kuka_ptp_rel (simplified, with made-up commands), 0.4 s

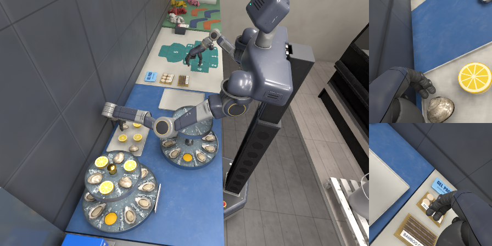R joints 97 52 -67 110 71 -85 -21, 394 -389 187, 0 0 -100, 94 34 0, 59, tips 15 10 124, 24 83 125, 6 83 125, -10 40 66, -21 39 60. L joints 19 62 -51 28 77 -67 -71, 651 180 32, -2 5 -100, -43 90 6, 53, tips 15 -13 124, 24 -81 125, 6 -81 125, -10 -40 66, -21 -39 59. Torso joints 609. Base. Camera 115 830 910, 17 -66 -73, -95 -31 6

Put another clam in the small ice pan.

L: PTP_REL {A1 -0.80, A2 -0.20, A3 0.42, A4 -1.82, A5 0.22, A6 0.82, A7 -1.35}
L: GRIP(42.0)
L: SET_thumb({thumb_x -0.6, thumb_y -6.1, thumb_z 0.1})
L: SET_index({index_x -0.5, index_y 4.6, index_z 0.0})
L: SET_middle({middle_x 0.0, middle_y 4.6, middle_z 0.1})
